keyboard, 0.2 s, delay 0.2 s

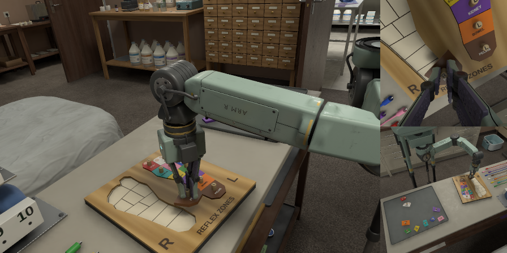R -37 417 489, 1 100 0, 94 -1 34, 10. Base. Camera 503, -3 47 88, 100 7 0

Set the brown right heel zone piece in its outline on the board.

> a2 f3 s6 e2 x10
